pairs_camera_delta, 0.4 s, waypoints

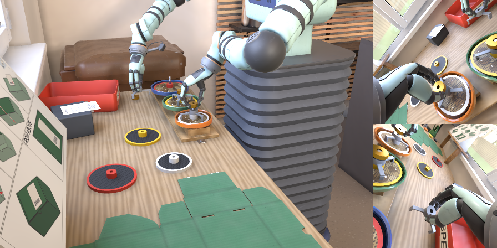R -174 -134 1357, 3 91 42, -29 41 -86, 18, tips 13 23 104, 21 54 105, 5 54 105. L 21 -65 1166, 2 91 42, 94 -16 30, 22, tips 13 -21 104, 20 -56 105, 6 -55 105. Base. Camera 529, -2 -91 -42

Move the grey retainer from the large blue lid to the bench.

R: position x=-3 y=+42 z=+16 rotation rx=-0.2 ry=+0.9 rz=+1.2 grip=-15 thumb thumb_x=+2 thumb_y=+19 thumb_z=-6 index index_x=-2 index_y=-10 index_z=-4 middle middle_x=+0 middle_y=-9 middle_z=-3 | L: position x=+0 y=-4 z=-1 rotation rx=-0.1 ry=+0.1 rz=+0.2 grip=-15 thumb thumb_x=+3 thumb_y=-23 thumb_z=-7 index index_x=-2 index_y=+12 index_z=-4 middle middle_x=+0 middle_y=+10 middle_z=-4 | base forward=+0 left=+0 turn_left=+0.0
